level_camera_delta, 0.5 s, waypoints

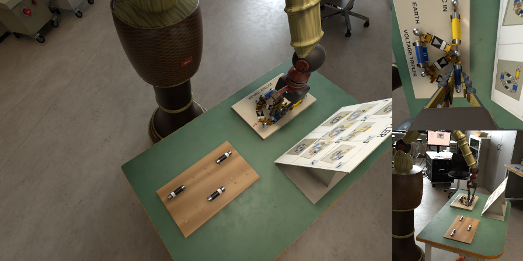R 295 704 455, 0 100 0, 59 0 -81, 16. Base. Camera 1629, -4 88 48, 100 4 0

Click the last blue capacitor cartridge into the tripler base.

R500517500500500500484 B500500500
